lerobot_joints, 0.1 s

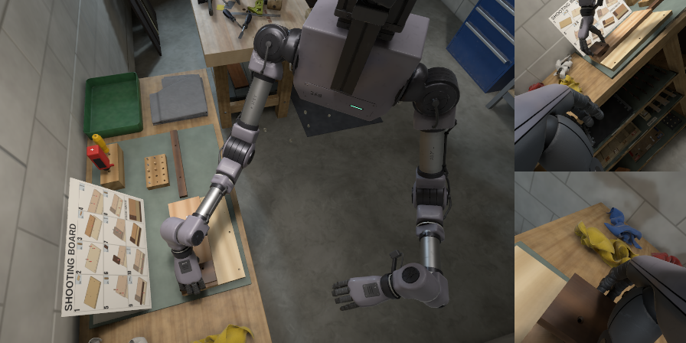R joints 34 3 58 29 -66 -48, 634 -230 70, -1 0 -100, 76 65 0, 67, tips 15 6 125, 24 88 125, 5 88 125, -14 87 122, -35 80 110. L joints 15 27 85 -121 84 117, 488 250 161, 0 0 -100, -47 88 0, 88, tips 15 5 124, 25 -98 126, 5 -98 125, -15 -99 122, -38 -94 107. Torso joints 779. Base. Camera 725 5 1109, -46 -18 -87, -40 92 2
{"right_j1.pos": 34.0, "right_j2.pos": 3.4, "right_j3.pos": 57.8, "right_j4.pos": 29.5, "right_j5.pos": -65.7, "right_j6.pos": -47.9, "right_grip.pos": 69, "right_thumb_x.pos": 15.0, "right_thumb_y.pos": 5.9, "right_thumb_z.pos": 124.6, "right_index_x.pos": 24.2, "right_index_y.pos": 87.6, "right_index_z.pos": 125.3, "right_middle_x.pos": 5.0, "right_middle_y.pos": 87.5, "right_middle_z.pos": 125.5, "right_ring_x.pos": -14.4, "right_ring_y.pos": 87.1, "right_ring_z.pos": 121.5, "right_little_x.pos": -35.0, "right_little_y.pos": 80.2, "right_little_z.pos": 109.6, "left_j1.pos": 15.0, "left_j2.pos": 26.5, "left_j3.pos": 85.1, "left_j4.pos": -120.8, "left_j5.pos": 83.8, "left_j6.pos": 117.0, "left_grip.pos": 92, "left_thumb_x.pos": 14.8, "left_thumb_y.pos": 4.9, "left_thumb_z.pos": 124.2, "left_index_x.pos": 25.2, "left_index_y.pos": -98.1, "left_index_z.pos": 125.6, "left_middle_x.pos": 5.0, "left_middle_y.pos": -98.2, "left_middle_z.pos": 125.3, "left_ring_x.pos": -15.4, "left_ring_y.pos": -98.8, "left_ring_z.pos": 121.8, "left_little_x.pos": -37.9, "left_little_y.pos": -93.5, "left_little_z.pos": 107.3, "t1.pos": 779.2, "forward.pos": 0.0, "left.pos": 0.0, "turn_left.pos": 0.0}

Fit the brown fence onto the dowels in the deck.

{"right_j1.pos": 34.2, "right_j2.pos": 3.5, "right_j3.pos": 57.4, "right_j4.pos": 29.6, "right_j5.pos": -65.7, "right_j6.pos": -48.1, "right_grip.pos": 69, "right_thumb_x.pos": 14.8, "right_thumb_y.pos": 6.9, "right_thumb_z.pos": 124.7, "right_index_x.pos": 24.1, "right_index_y.pos": 87.8, "right_index_z.pos": 125.4, "right_middle_x.pos": 5.0, "right_middle_y.pos": 87.9, "right_middle_z.pos": 125.5, "right_ring_x.pos": -14.3, "right_ring_y.pos": 87.8, "right_ring_z.pos": 121.6, "right_little_x.pos": -35.0, "right_little_y.pos": 81.2, "right_little_z.pos": 109.7, "left_j1.pos": 15.0, "left_j2.pos": 26.5, "left_j3.pos": 85.2, "left_j4.pos": -120.8, "left_j5.pos": 83.8, "left_j6.pos": 117.1, "left_grip.pos": 92, "left_thumb_x.pos": 15.4, "left_thumb_y.pos": 4.3, "left_thumb_z.pos": 124.6, "left_index_x.pos": 24.8, "left_index_y.pos": -97.6, "left_index_z.pos": 125.6, "left_middle_x.pos": 5.0, "left_middle_y.pos": -98.4, "left_middle_z.pos": 125.7, "left_ring_x.pos": -15.0, "left_ring_y.pos": -98.5, "left_ring_z.pos": 121.7, "left_little_x.pos": -38.6, "left_little_y.pos": -96.2, "left_little_z.pos": 105.9, "t1.pos": 779.2, "forward.pos": -0.1, "left.pos": 0.0, "turn_left.pos": 0.0}
